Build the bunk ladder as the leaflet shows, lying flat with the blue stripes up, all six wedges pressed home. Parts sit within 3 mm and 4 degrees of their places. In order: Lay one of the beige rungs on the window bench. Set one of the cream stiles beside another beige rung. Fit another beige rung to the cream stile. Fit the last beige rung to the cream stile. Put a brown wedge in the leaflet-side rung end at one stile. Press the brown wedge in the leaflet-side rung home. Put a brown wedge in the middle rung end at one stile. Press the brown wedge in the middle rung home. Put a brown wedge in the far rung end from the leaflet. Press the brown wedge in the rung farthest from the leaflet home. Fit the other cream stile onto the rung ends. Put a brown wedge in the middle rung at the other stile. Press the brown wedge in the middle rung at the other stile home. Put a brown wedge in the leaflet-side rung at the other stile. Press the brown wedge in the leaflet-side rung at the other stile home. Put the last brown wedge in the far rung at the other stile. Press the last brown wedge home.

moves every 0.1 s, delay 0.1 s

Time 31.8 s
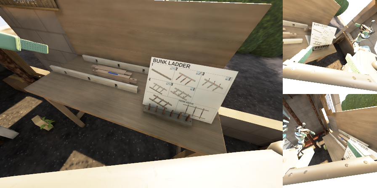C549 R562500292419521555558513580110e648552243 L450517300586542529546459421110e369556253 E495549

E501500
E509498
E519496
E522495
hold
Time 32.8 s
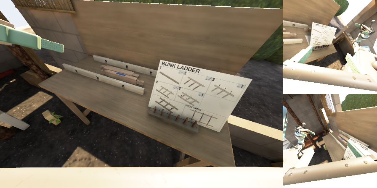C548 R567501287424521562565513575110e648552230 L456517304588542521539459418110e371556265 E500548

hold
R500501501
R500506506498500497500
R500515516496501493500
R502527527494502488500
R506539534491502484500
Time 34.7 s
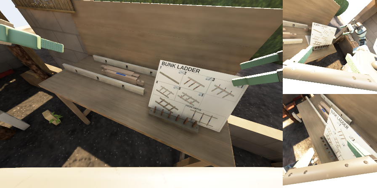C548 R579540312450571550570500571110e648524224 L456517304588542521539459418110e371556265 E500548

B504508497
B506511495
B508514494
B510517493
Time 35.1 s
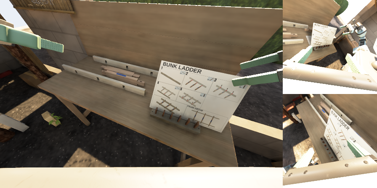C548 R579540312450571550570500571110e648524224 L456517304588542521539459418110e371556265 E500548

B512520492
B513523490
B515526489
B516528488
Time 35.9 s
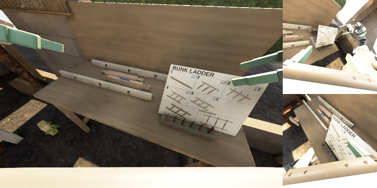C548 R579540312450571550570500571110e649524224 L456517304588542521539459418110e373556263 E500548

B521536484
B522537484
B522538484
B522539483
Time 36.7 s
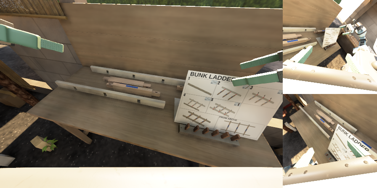C548 R579540312450571550570500571110e650524223 L456517304588542521539459418110e373556263 E500548

B521536484
B521535485
B520534485
B519533486
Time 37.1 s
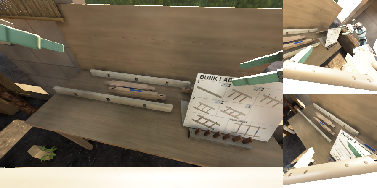C548 R579540312450571550570500571110e648524224 L456517304588542521539459418110e371556265 E500548

B517531487
B516528488
B515526489
B514523490
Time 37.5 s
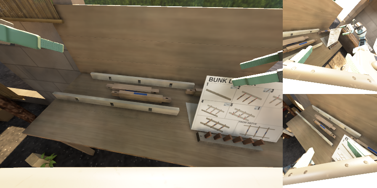C548 R579540312450571550571500571110e649524223 L456517304588542521539459418110e373556263 E500548

B512521491
B510518492
B508515493
B507512495
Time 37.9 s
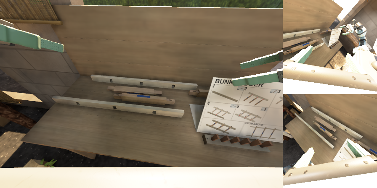C548 R579540312450571550570500571110e649524223 L456517304588542521539459418110e372556264 E500548

B505509496
B503506498
hold
hold
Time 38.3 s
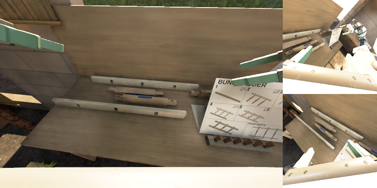C548 R579540312450571550570500571110e648524223 L456517304588542521539459418110e372556264 E500548

hold
hold
hold
hold
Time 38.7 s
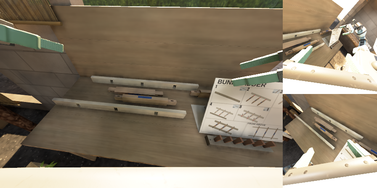C548 R579540312450571550570500571110e648524224 L456517304588542521539459418110e371556265 E500548

hold
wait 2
R501500501
R502499502501499501500
R503499503503499502500
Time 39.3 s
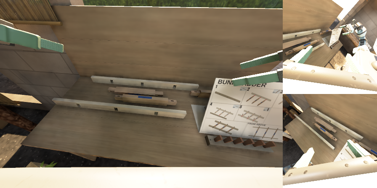C548 R579540312450571550570500571110e648524224 L456517304588542521539459418110e371556265 E500548

R504498505504499502500e502510499
R505498507505498502500e501509500
R505497508506498502500e502516502
R505498509506497503500e502520504
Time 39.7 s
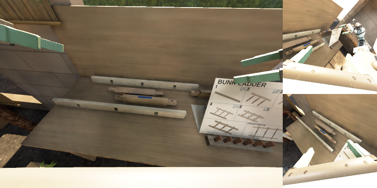C548 R581539314446566553569498573110e649529224 L456517304588542521539459418110e371556265 E500548

R504497511507496503500e501520507
R502498513508495503500
R500499514509494504500e500526512 Le501500501
R496496515510493503500e498531519
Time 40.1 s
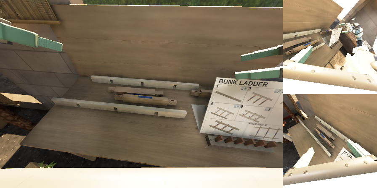C548 R583537319440557556564492576110e649536225 L456516304588542521539459418110e371556265 E500548

R490497519512491503500e496534525
R484498522513490502500e493530530
R481497521512490501500e492524529
R476494520513489500500e490518531
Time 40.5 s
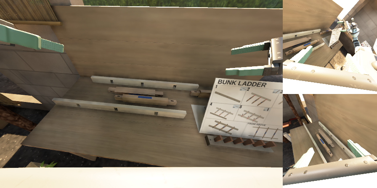C548 R578537327431546556554481582110e648549235 L456517304588542521539459418110e371556265 E500548

R471492519513489499500e488513534
R467491519513488498500e485510537
R463491519512488497500e483506538
R460494521509489497500e479501541
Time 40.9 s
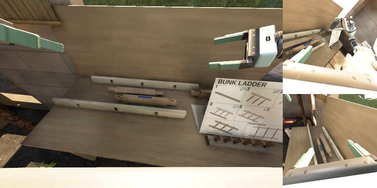C548 R563533337421536550536462585110e640556255 L456517304588542521539459418110e371556265 E500548

R459500525502491497500e475499544
R461508528494494498500e471496544
R463514529487497498500e469495541
R466517527484500496500e468492538
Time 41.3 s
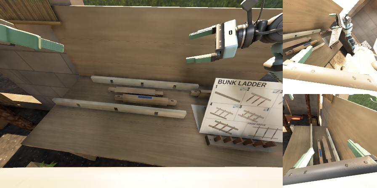C548 R548535347418541540526464590110e631555269 L456517304588542521539459418110e371557265 E500548

R467519523483501495500e467489535
R468517519485501494500e468487530
R470515515487501493500
R473514512488502492500
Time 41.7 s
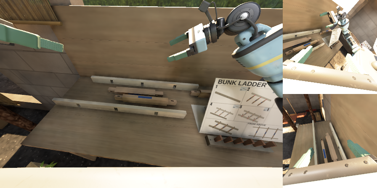C548 R533542357422555529524485596110e617551285 L456517304588542521539459418110e371556265 E500548

R476512510490502492500
R479510508492502492500
R483508506493502493500
R487505504495502494500e484487508
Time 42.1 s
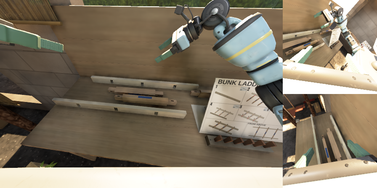C548 R523547361430568521526496597110e605545293 L456517304588542521539459418110e371556265 E500548

R490505503497502495500
R493502502498502496500
R497502501
hold
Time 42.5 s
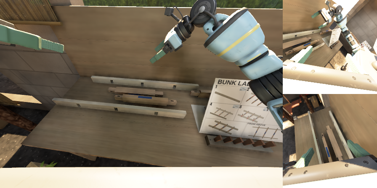C548 R519549362435573520528499596110e599542296 L456517304588542521539459418110e371557265 E500548

hold
hold
hold
R497501502500498500474
R495506504499497500500
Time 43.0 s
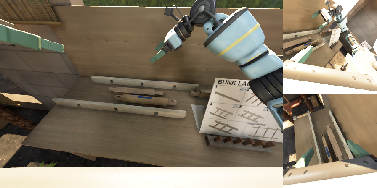C548 R519549362435573520528499596110e598541297 L456517304588542521539459418110e371557265 E500548

R493524505499497500500
R492543505500496500500
R492552505500496500500
R492552506500496500500
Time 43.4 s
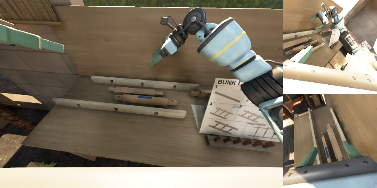C548 R516562365434574515523500597084e595549298 L456517304588542521539459418110e371557265 E500548

R493553505500497500500
R493553505500497499500
R493553505500496499500
R493552505500496500500
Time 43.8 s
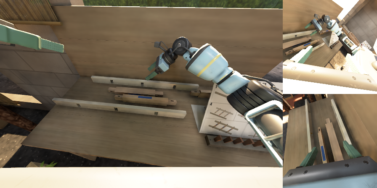C548 R513583367434574512518500598084e591557297 L456517304588542521539459418110e371556265 E500548

R493552504500497500500
R494549504500497500500
R496539504
R497526503500499500500
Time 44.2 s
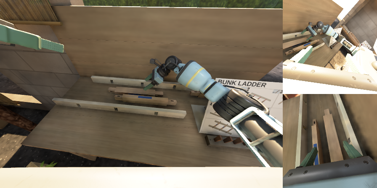C548 R510605369433574508513501599084e584566297 L456517304588542521539459418110e371556265 E500548

R498513501
hold
hold
R499509502501500500496
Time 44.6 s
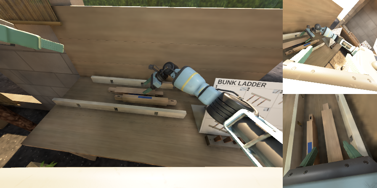C548 R509613370433574507512501599084e580569297 L456517304588542521539459418110e371556265 E500548

R497520504
R495527505500501500500
R494526505
R492520504501501499500
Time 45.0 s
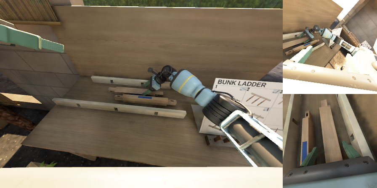C548 R508620371433574508512500599080e576571297 L456517304588542521539459418110e371557265 E500548

R491513503
R494506501
hold
R500500500
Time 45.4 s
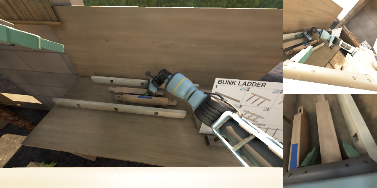C548 R505626372434575509513499599080e569572297 L456517304588542521539459418110e371556265 E500548

R500500500500500500460
R500500500500500500460
R500500500500500500460
R500500500500500500460
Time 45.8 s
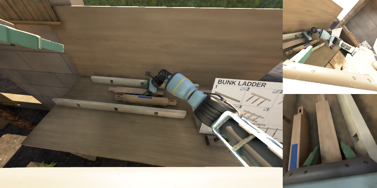C548 R505626372434575509513499599061e569572297 L456517304588542521539459418110e371557265 E500548

R500500500500500500490
R500500500500500500490
R500500500500500500490
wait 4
R500489500 L499509502503503503460
R499478499499500500500 L498519504506506506460
R492467492495501501500 L498527506508508509460
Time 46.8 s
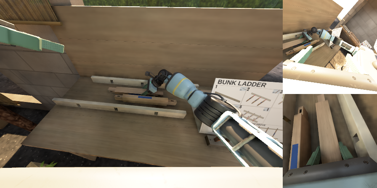C548 R505625372434575509513499599055e570572297 L456519304588543520539461416110e372557265 E500548

R486463482490502502500 L497532507510509511460
R481467474486503503500 L496533507511510511473
R477474470483503504500 L496533508512511511500
R475480469482503504500 L497534508513511510500
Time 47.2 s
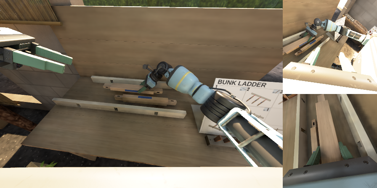C548 R498609364433574499516516597055e574568298 L454533308583554516530482406054e373563265 E500548

R475483469483503504500 L497534509513510509500
R476486469483503504500 L496533508513510509500
R476487469482503504500 L497532508514510509500
R475488469482503504500 L497532509514510508500
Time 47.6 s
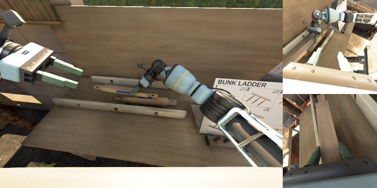C548 R489603352429569486519539590055e573568298 L453546311577562514517501402054e374567263 E500548

R474488469483503505500 L497533509514510507500
R475488469483503505500 L497533509515510506500
R476489469483503505500 L497532509515510505500
R476489470483503505500 L497531509515510505500
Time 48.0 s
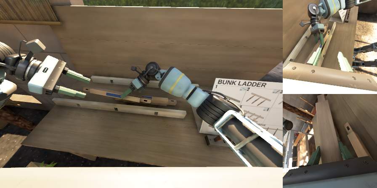C548 R478598339424559472520562576055e571572297 L452561315573566517501524403054e374573259 E500548

R476490471484503505500 L498531509516510505500
R480491476487502505500 L498531509516511504500
R486494483490502504500 L498530509515510503500
R493497492495501502500 L498525508513508502500
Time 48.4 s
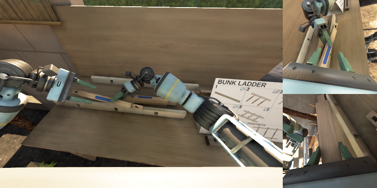C548 R468594327419546463518579558055e568577295 L451575319571567521484545412054e374579254 E500548

L499518506509506501500
L499509503505503500500
hold
R501499500500500501500
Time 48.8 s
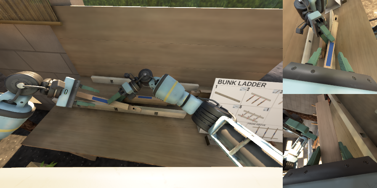C548 R466594325418543462518582554055e568578294 L450583322572564524475557422054e375583250 E500548

hold
hold
hold
L504508504500500500496
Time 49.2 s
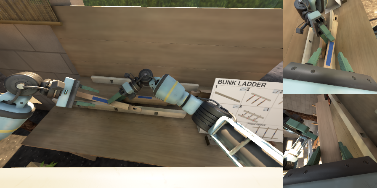C548 R466594325418543462517582554055e568578294 L450583322572565524475557422054e375583250 E500548

L508517508
L511522511
L512522511
L512517507
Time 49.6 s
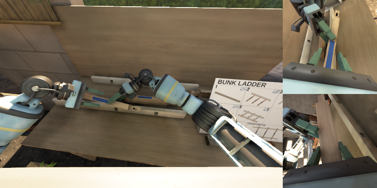C548 R466594325418543462517582554055e568578294 L454590326572565524475557422050e378586251 E500548

L511510503500499499500
L507504501
L502501500500500500500
hold
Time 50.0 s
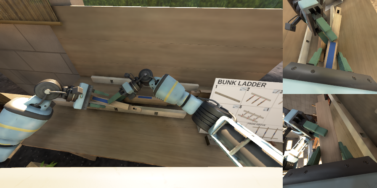C548 R466594325418543462517582554055e568578294 L457594327573564525476557421050e381589253 E500548

L500500500500500500460
L500500500500500500460
L500500500500500500460
L500499499500500500465
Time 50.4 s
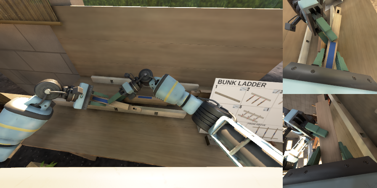C548 R466594325418543462517582554055e568578294 L457594327573564524476557421027e381589253 E500548

L500499500
hold
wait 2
R499500500500500500526
hold
